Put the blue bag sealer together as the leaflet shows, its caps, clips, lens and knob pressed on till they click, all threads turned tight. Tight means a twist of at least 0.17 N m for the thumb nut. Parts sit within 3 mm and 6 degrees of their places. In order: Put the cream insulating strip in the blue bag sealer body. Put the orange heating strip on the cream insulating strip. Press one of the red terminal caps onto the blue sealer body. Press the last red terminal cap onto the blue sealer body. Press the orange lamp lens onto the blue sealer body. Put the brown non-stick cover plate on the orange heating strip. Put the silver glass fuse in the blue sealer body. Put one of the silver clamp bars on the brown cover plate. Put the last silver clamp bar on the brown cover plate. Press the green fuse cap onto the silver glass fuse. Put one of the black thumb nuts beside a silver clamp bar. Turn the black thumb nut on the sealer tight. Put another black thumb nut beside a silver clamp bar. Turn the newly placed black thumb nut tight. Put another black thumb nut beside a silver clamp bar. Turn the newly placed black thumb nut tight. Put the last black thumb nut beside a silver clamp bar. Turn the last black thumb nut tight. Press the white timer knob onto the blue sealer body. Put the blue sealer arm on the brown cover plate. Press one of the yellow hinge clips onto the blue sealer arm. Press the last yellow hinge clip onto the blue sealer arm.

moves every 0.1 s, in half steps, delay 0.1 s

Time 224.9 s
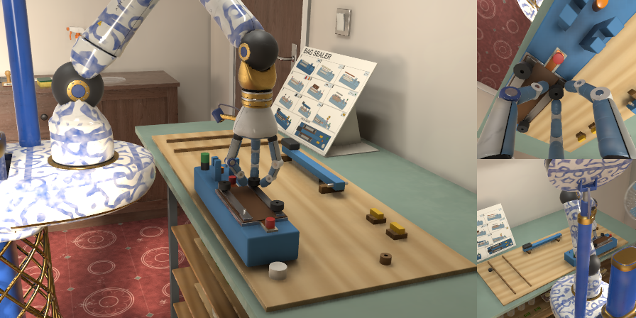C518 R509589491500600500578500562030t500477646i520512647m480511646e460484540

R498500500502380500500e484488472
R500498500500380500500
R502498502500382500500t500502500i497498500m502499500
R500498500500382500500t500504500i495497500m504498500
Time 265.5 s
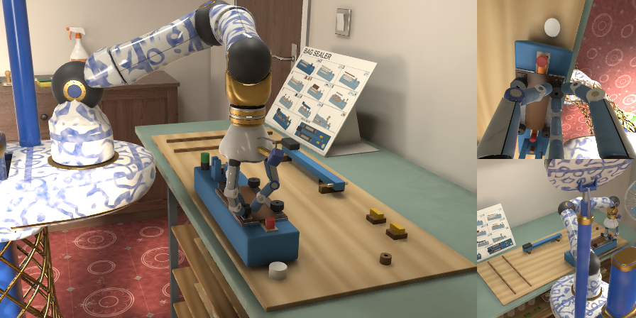C518 R504589457500600500402500522018t500483646i515509646m485508646e489519537

R500498500500572500500
R500498500500528500500
hold
Rt500512494i484491491m516491491
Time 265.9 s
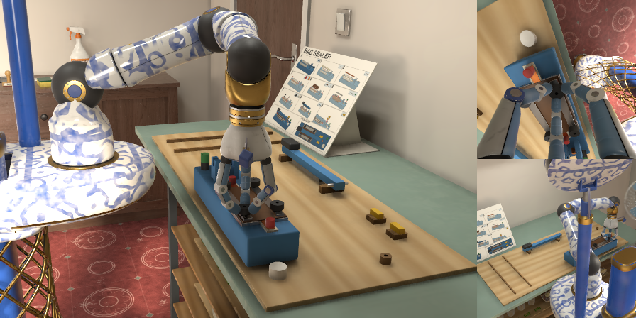C518 R504589457500600500415500552018t500483646i515509646m485508646e490521538

Rt500507497i490495495m510494495
Rt500503499i497498499m503498499
Rt500499500i501500500m499500500
Rt500499500i501500500m499500500
R500500500t500498499i501501499m499501499
Rt500498499i501501499m498501499
Rt500497500i502501500
Rt500498500m498501500
R500500500500492500500i502501500
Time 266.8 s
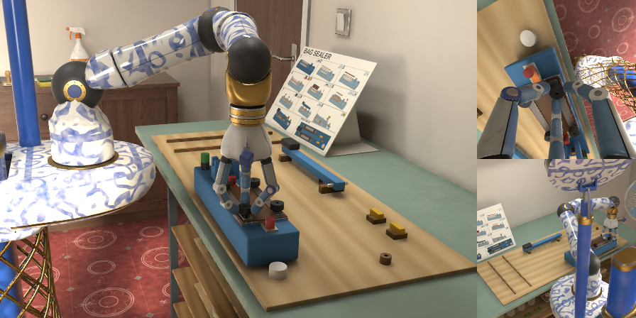C518 R504589457500600500414500552026t500479646i518511646m482510646e490521538

R500500500500454500500t500499501e498494498
R500500500500410500500t500498501m499501501
R500498500500386500500m499501501
R500498500500382500500e487470494
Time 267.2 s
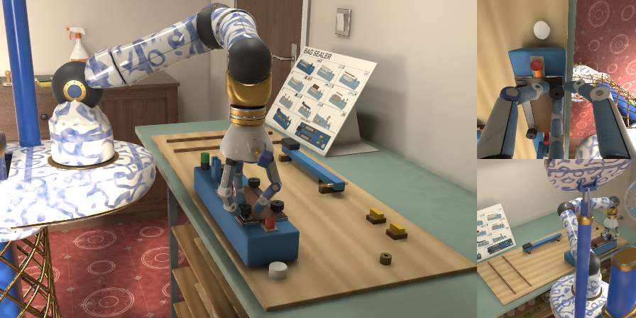C518 R504589457500600500400500501029t500477646i520512646m481511646e488517537

R500498500500380500500
R500500500500380500500e484470490
R498500500502380500500
R500500500500382500500e482470488
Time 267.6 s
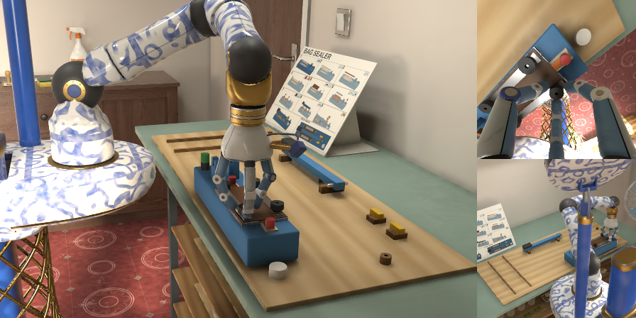C518 R504589457500600500434500424030t500477646i520512646m480512647e485511535

R500498500500382500500
R500498500500380500500e480470487
R500498500502380500500
R500498500502382500500
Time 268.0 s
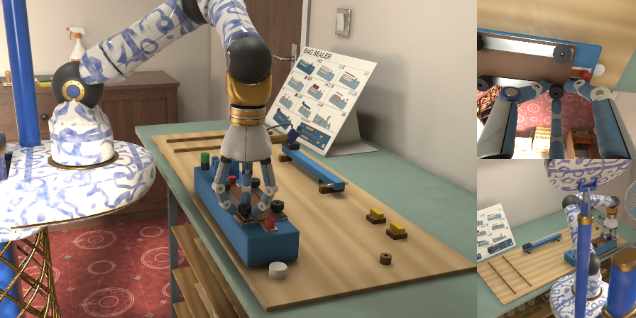C518 R504589457500600500514500401030t500477646i520512646m480512647e480504532

R500498500500382500500e477470483
R500500500500382500500
R500500500500380500500
R500498500500380500500e475474479
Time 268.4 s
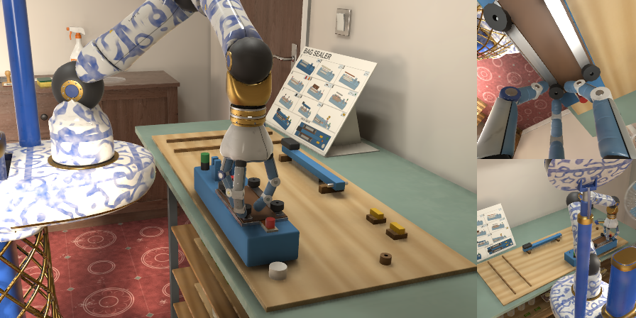C518 R504589457500600500584500446030t500477646i520512646m480512647e475498528

R500498500502380500500
R500500500502380500500
R500500500500382500500e477480479
R498500500500382500500
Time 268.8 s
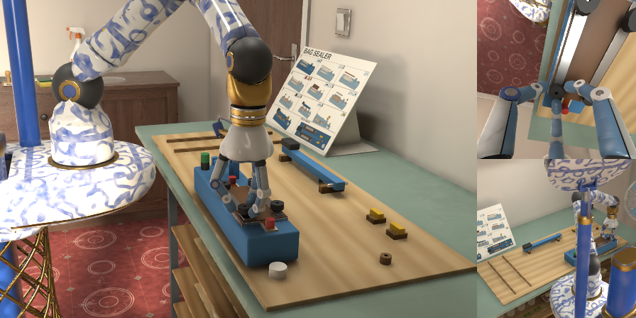C518 R504589457500600500596500528030t500477646i520512646m480512647e470493523

R500500502500380500500
R500498498502380500500e477484477
R500498500502382500500
R500500502500382500500t500502500i499499500m502498500
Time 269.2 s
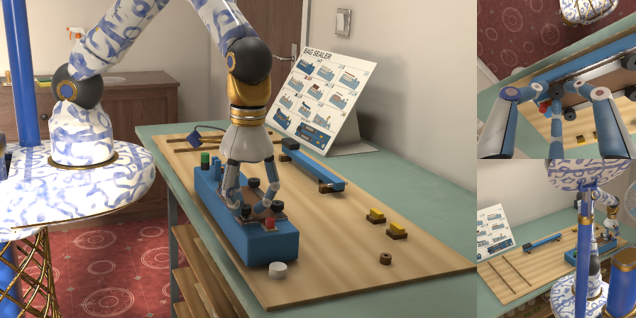C518 R504589457500600500541500591030t500477646i520512646m480512647e465490518

R500500500500382498500t500505500i497498500m504497500
R500498500500388500500m504497500e481490482
R500498500500428500500t500505500i497498500m505498500
R500500500500472500500t500505500i496498500m505498500
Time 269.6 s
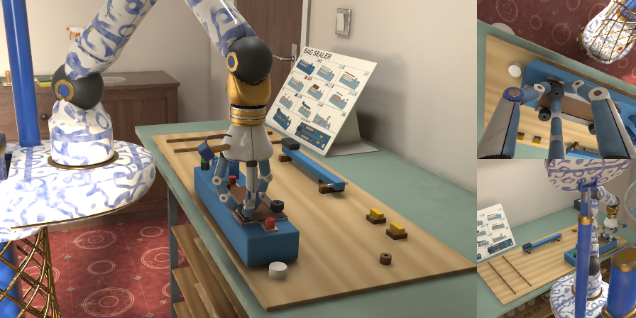C518 R504589457500600500470500595022t500481647i518510646m483509647e461488515

Rt500501500i500499500m501500500
Rt500506497i493496496m508495495
Rt500511494i486492492m515491491
R500500500500508500500m515491491
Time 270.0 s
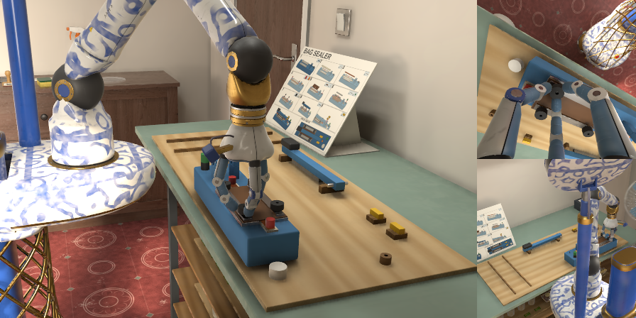C518 R504589457500600500468500595019t500483646i516509646m485508646e461488514

R500500500500548500500
R500498502500592500500
R500498502500614500500i486493493m515491491e522510525
R500498500500618500500t500512494i484493492m517490490
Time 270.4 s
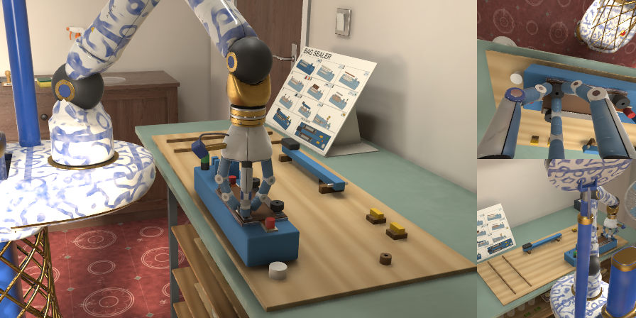C518 R504589457500600500521500598018t500483646i516508646m485509646e464489517

R500498500500620500500t500514493i482492490m518489489
R500498500500620500500t500515492i481492489m519488488
R500498500498620500500e528520528
R500498500498620502500i481492490
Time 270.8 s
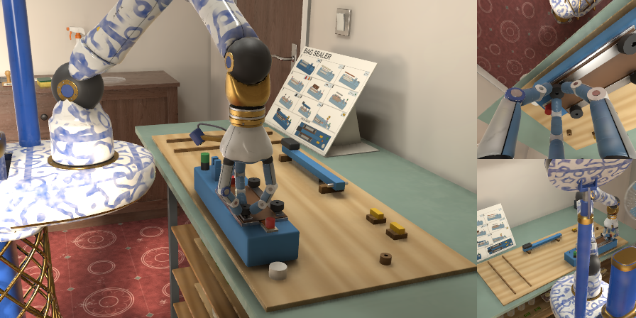C518 R504589457500600500588500548018t500484646i516508645m486509646e468492522

R502498502500620500500
R502498500500618500500
R500498500500618500500e528526524
R502498500500618500500
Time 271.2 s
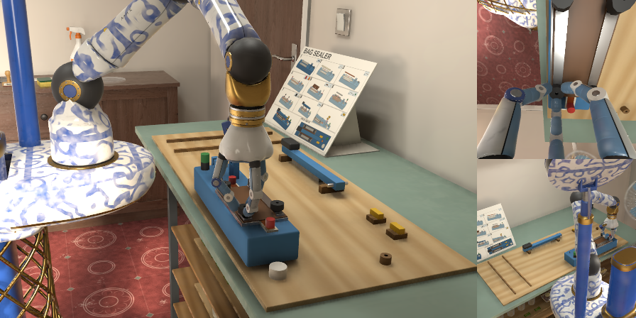C518 R504589457500600500594500465018t500483646i516508645m485508646e474497527

R502498500498620500500
R500498498498618500500e525530521
R500498498500620500500
R500498498500620500500
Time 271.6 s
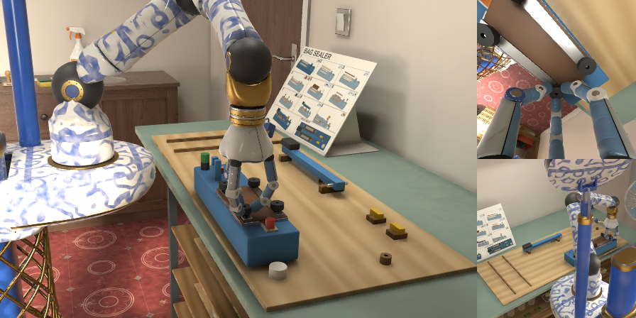C518 R504589457500600500534500406018t500483646i515508645m485508646e479503531

R500498498500620500500i482493490m519488488e525532517
R500498500498618500500
R500498500498618500500
R500498498500620500500e520536511
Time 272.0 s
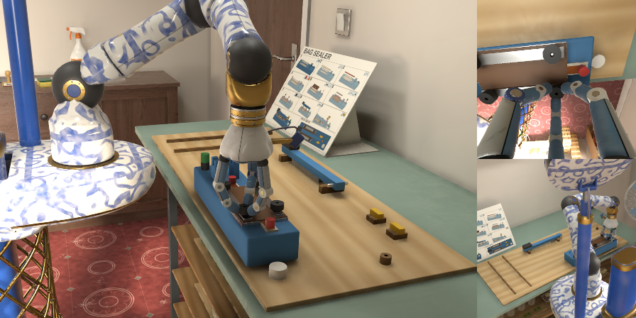C518 R504589457500600500451500413018t500483646i515509645m485508646e484509535

R500498498500620500500
R500498500500620500500
R498498500500620500500e517532508
R498498500500618500500
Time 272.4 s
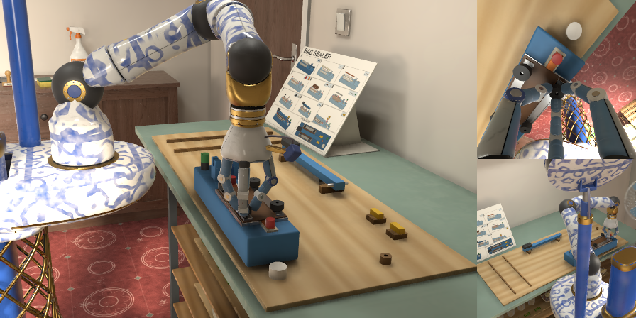C518 R504589457500600500402501480018t500484646i515509645m484508646e487516537

R500498500500618502500
R500498500500612500500e513530504
R500498500500572500500
R500498500500528500500
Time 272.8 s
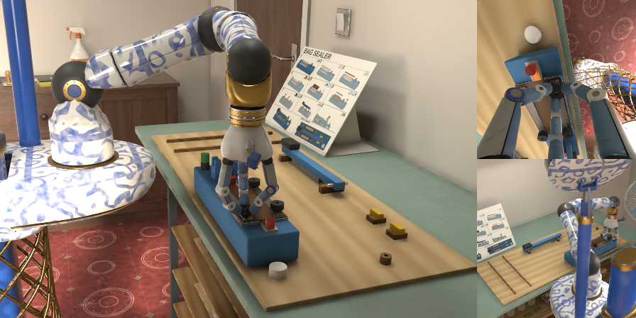C518 R504589457500600500413500550018t500484646i515509645m485508646e490522538

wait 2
Rt500511495i487494493m516491491
Rt500504498i495498498m506497497
Rt500499500i501500500m499500500
Rt500499500i501500500m499500500
Rt500498500i501501500m499501500
Rt500498500i501501500m498501500
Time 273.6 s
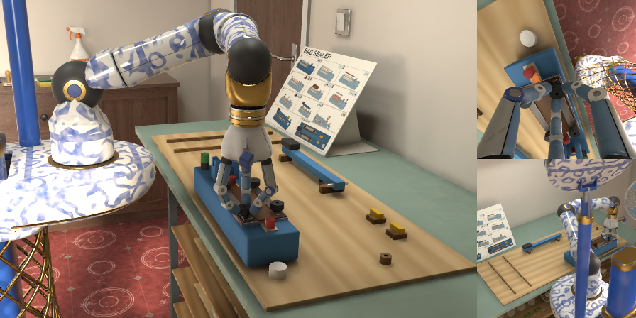C518 R504589457500600500414500552024t500481646i517510646m482510647e490522537

Rt500497500i502501500
hold
Rm498501500
Rt500499500
R500500500500492500500t500498501i501501501m499502500
R500500500500454500500
R498498500500412500500e492480499
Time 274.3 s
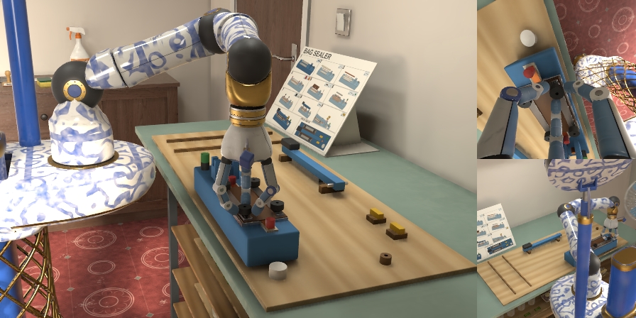C518 R505589457500600500412500547029t500478647i519511646m480511647e490521537

R498498500500390500500t500499500i501500500
R500500500500386500500
R500500500500386500500e485472494
R500498500500386500500
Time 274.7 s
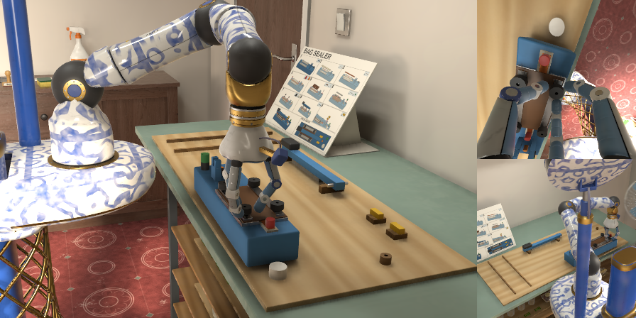C518 R504589457500600500404500472030t500476647i520511647m480512647e487515536

R500498500500386500500
R500498500500384500500e484468490
R500500500500386500500
R500500500502386500500e482472488
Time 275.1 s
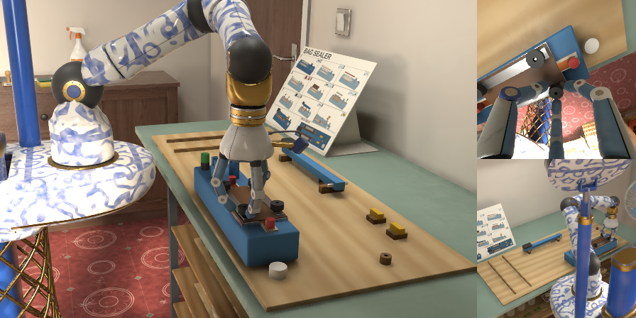C518 R504589457500600500456500410031t500476647i520511647m480512647e483508534

R498500500502386500500
R500498500500386500500
R500498500500384500500e478470485
R500498500502384500500
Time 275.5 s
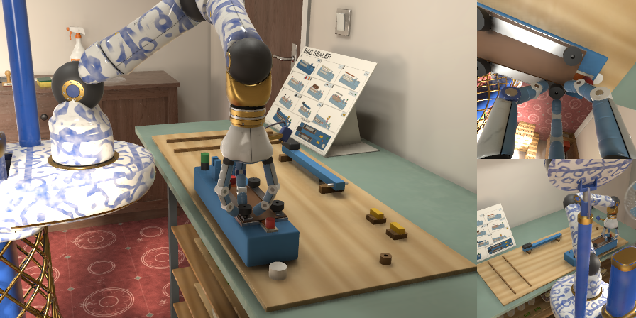C518 R504589457500600500536500407031t500476647i520511647m480512647e479502531

R500500500502386500500
R500500500500386500500e477474481
R500500500500386500500
R500500502500386500500
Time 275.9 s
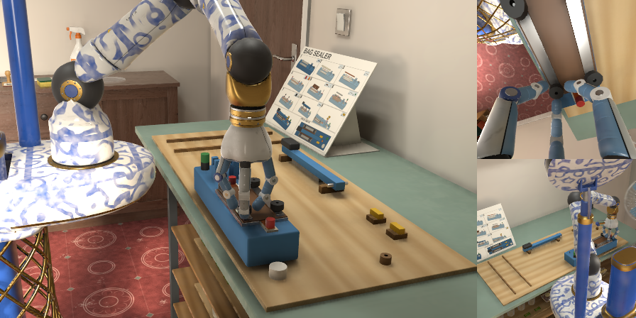C518 R504589457500600500593500463031t500476647i520511647m480512647e474496527

R500498500502384500500e477480479
R500498500502386500500
R500500500500386500500
R500498500500386500500
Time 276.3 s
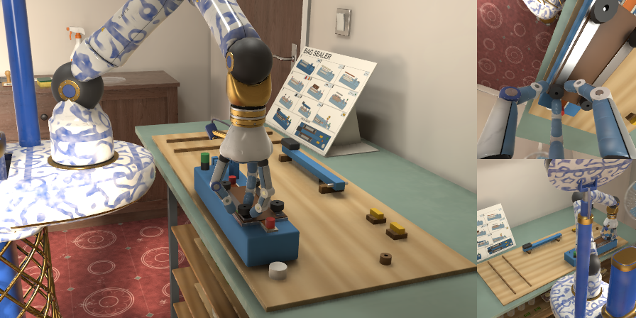C518 R505589457500600500590500543031t500476647i520511647m480512647e468492522

R500498500500384500500e479484481
R500500500502386500500t500503500i497499500m503498500
R500500500502386500500t500505500i496498500m505497500
R500500500500394498500t500505500i496498500
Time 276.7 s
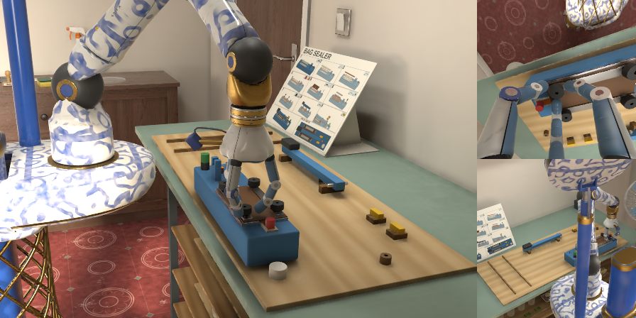C518 R504589457500600500529500596028t500478647i519511647m481511647e464489517

R500498500500432498500t500505500i496497500m505497500
R498500500500474500500t500505500i500499500m505497500
R500500500t500502499i498498499m502499499
R500500500500500500500t500507496i491494495m510495494
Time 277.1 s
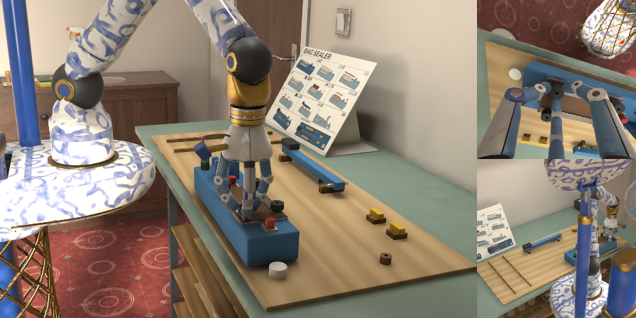C518 R504589457500600500488500599021t500482647i517510647m484509648e462488515

Rt500511494i484490491m516491490
R500500500500508500500e505504507
R500498500500546500500i486491492e512508514
R500498500500588500500i486492493m514492492
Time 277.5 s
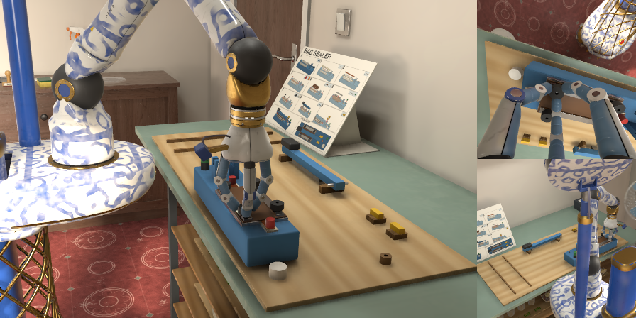C518 R504589457500600500494500600019t500483646i516509646m486509646e463489516

R500498500500610500500t500511495i485492492m514491492
R500498500500614500500t500513493i482491490m516489490
R500498500498614502500t500515493i480490489m518488489e526516527
R498498500498616502500t500515492i480490488m518487488
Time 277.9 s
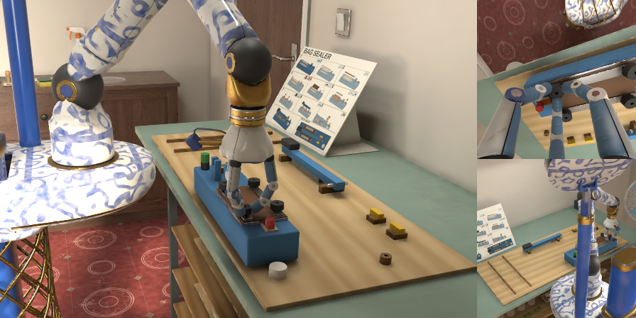C518 R504589457500600500565500576018t500483646i516509646m486509646e467491521

R500498500500616500500i480489488
R500498500500616500500e526520525
R500498500500614500500
R500498500498614500500
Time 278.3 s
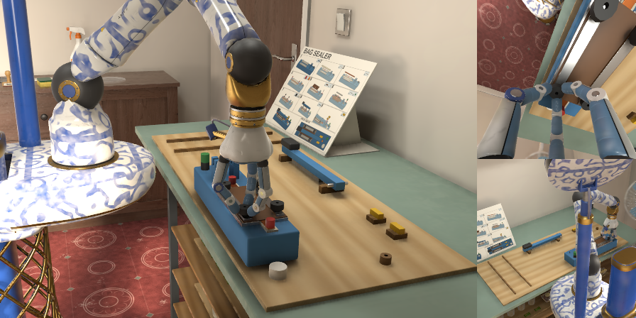C518 R504589457500600500600500503018t500483646i515509646m486509646e473495525

R500498500500614500500e526526525
R500498500500616500500
R500498500500614500500
R500498500500614500500e523528521
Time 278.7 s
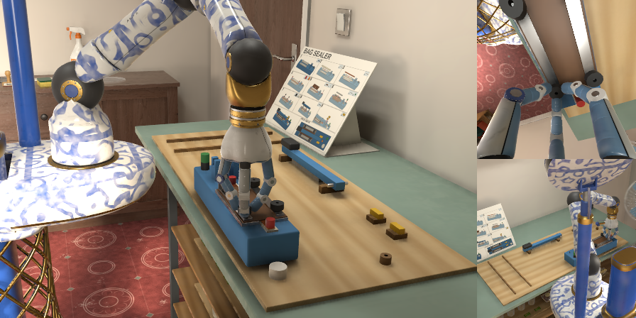C518 R504589457500600500570500428018t500483646i515509646m486508646e478501530

R500498500498614500500
R500498502498614500500
R500498500500614500500t500516492i482490489e522532515
R500498500500616500500
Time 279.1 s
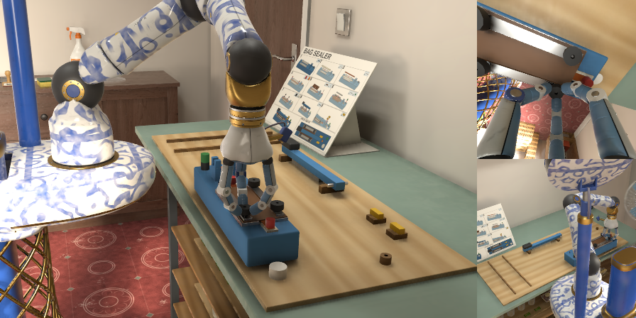C518 R504589457500600500495500400018t500483646i515509646m486508646e482507534

R502498500500614500500
R502498500500616500500e518532512
R502498500500616500500
R502498500498614500500i481491489m517486488e518534510
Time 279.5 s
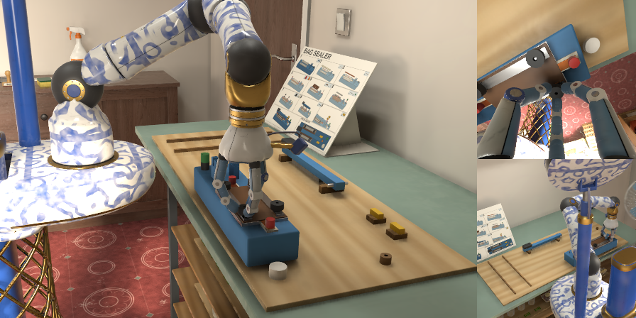C518 R504589457500600500423500436018t500483646i515508646m486509646e486514536

R502498498498614500500
R502498498500616500500i480492489m516483488
R500498498500616500500e515534504
R500498498500608500500i478494489m514480488
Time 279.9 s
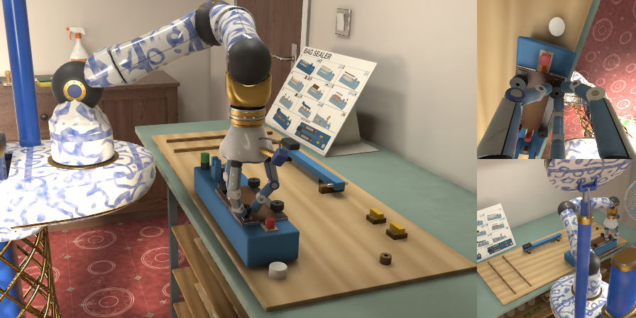C518 R504589457501600500401501513018t500483646i517506646m488512646e489520538

R500498498500570502500i477496489m513479488
R497498496500528502500i475498488
Ri476500489m514480488
hold
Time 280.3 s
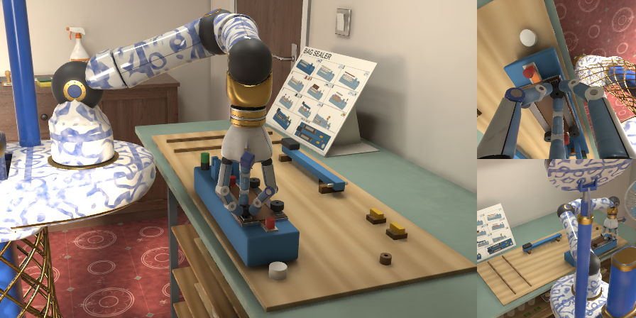C518 R504589457500600500414500552017t500484646i516503646m487511646e490523537

Ri476502489m515479487
hold
Ri476503489m514478487
R498496500
Ri476504489
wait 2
R498498500500544500500
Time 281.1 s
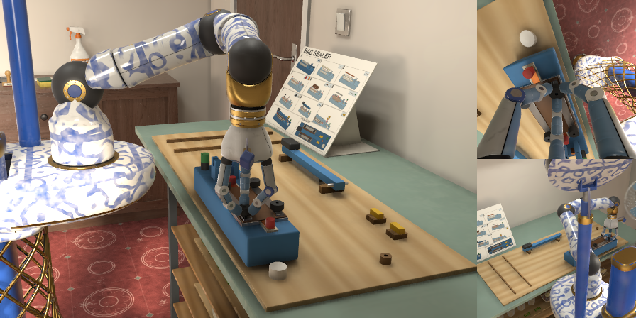C518 R504589457500600500414500551017t500484646i515506646m485509646e490522537

R498498502500588500500e508522503
R500498502498608500500m515478487
R500498502498602500500
R500498502500566500500
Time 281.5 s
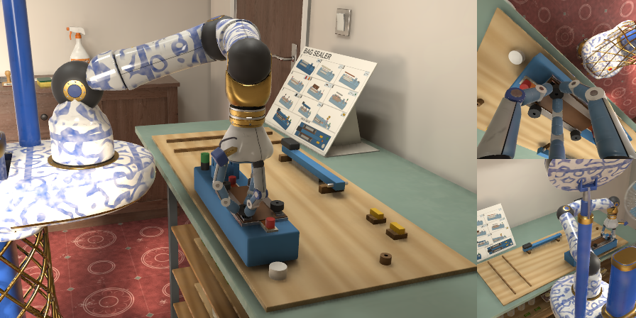C518 R504589457500600500464500593018t500484646i516504645m486512646e492526538

Rt501514493i476505490m514475486
hold
R502498500500502500500
Ri480499490
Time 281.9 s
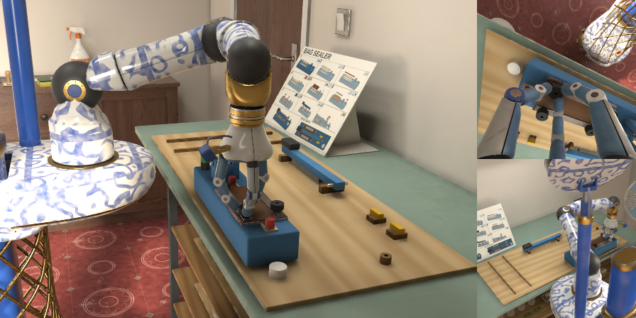C518 R504589457500600500474500597018t500483646i511513646m487511646e492527538

R500498498i483494490
Rt500512494i487495493m513483490
Rt500504498i495498498m504494497
Rt500499500i500501500m499500500
Rt500499500i501501500m498500500
Rt500498500i501502500m498500500
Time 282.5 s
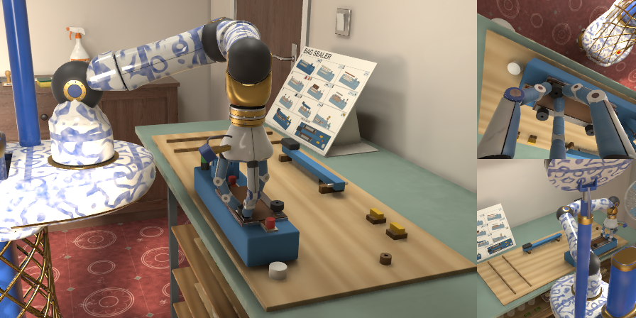C518 R504589457500600500474500597021t500481646i513513646m487513646e492527538

Rt500498500i501502500m498500500
Rt500495500i504502500m495500500
Rt500496500i505500500m493499500
Ri506498500m494498500
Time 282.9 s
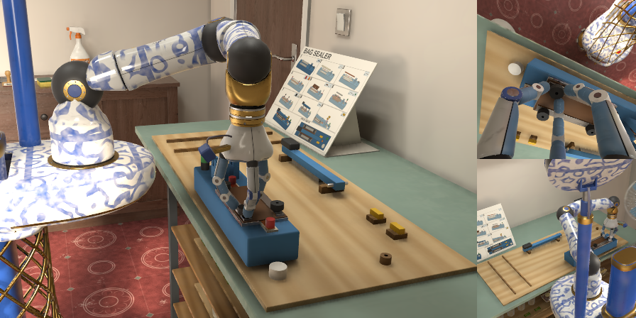C518 R504589457500600500475500597029t500477646i516515646m482514647e492527538

Rm497499500
hold
Ri502499500
hold
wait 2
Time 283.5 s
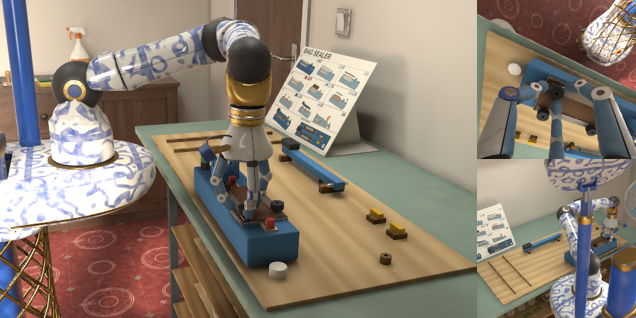C518 R504589457500600500475500597032t500476646i521512646m479512647e492527538

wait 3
R500500500
hold
hold
R500500500500452500500e498496502
R500500500500402500500t500502500i499499500m502498500
R500500500500380500500t500504500i497498500m504497500e492478499
R500500500500388500500t500504500m504497500
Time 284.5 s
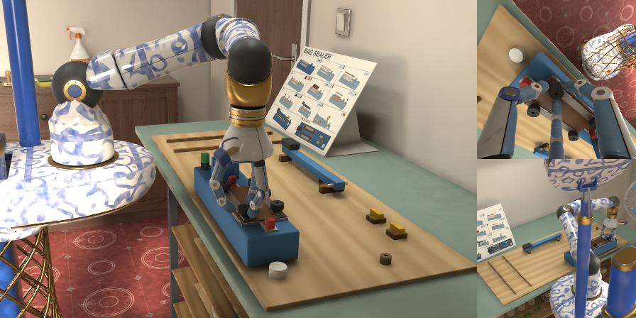C518 R504589457500600500428500569029t500478646i520512646m480511647e491524538

R500500502500426500500t500504500i497498500m505497500
Rt500504500i496498500m505498500
R500500500t500504500m501500499
Rt500499500i496498500m500501499
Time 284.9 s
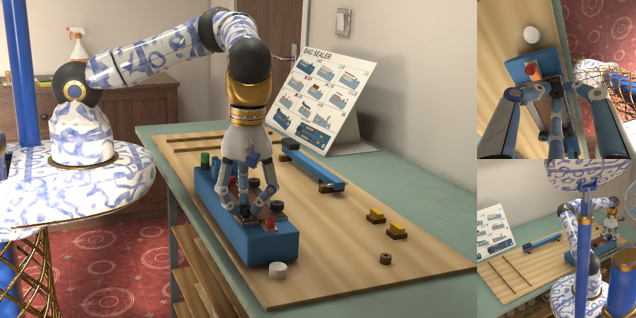C518 R504589457500600500410500543022t500482647i516510646m483510647e490521538

Rt500502499i498498499m505497498
R500500500500506500500t500508496i491494495m514492494
R500500500500538500500t500512494i487492492m518490491e506514499
R500500498500574500500t500511495i487493493
R500498498500594500500t500512495i486493493
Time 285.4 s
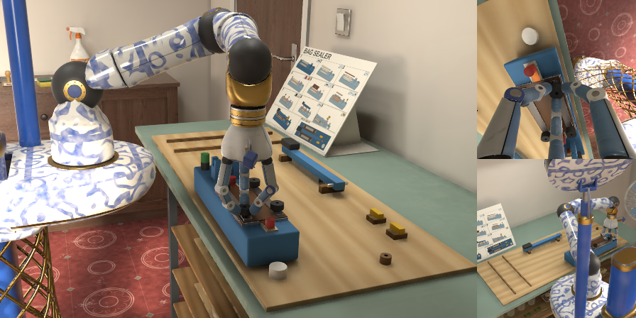C518 R504589457500600500418500558018t500483646i516507646m486509646e491524538

R498498498500592500500t500513494i482494491m515487491e508522501
R498498500500560500500t500511495i483498492m511485492
R500498500500524500500t500510496i484502494m509483493
Rt500511495i482503493m510480491
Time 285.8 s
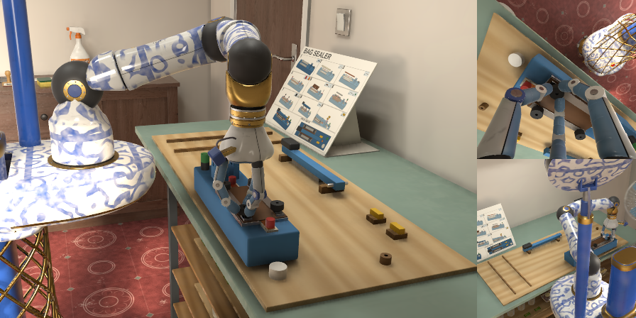C518 R504589457500600500458500591018t500484646i517503645m489513646e492527538

Rt500513494i479502491m512478489
Rt500510495i485497493m513485491
Rt500503499i494500498m503494498
Rt500499500i501500500m499500500
Rt500498500i501501500m498500500
Rt500498500i501502500m498500500
Rt500498500i501502500m498501500
